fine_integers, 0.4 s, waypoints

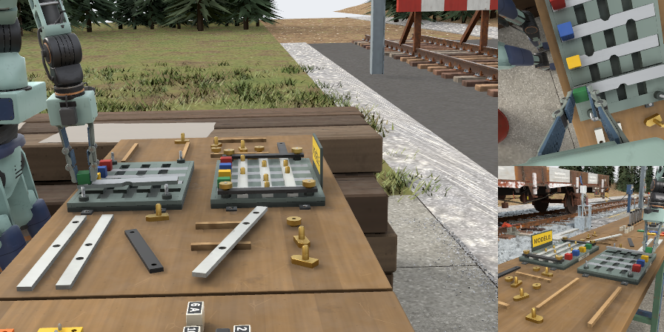R 309 -327 72, 5 14 -99, 100 -1 5, 29. Base. Camera 676 -1828 439, 1 97 -24, 100 -1 -2
30896,-32708,7215,-21815,-21660,-2033,2939,0,0,0

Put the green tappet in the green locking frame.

31362,-32622,7374,-21901,-21788,-2522,1959,-23,7,-1
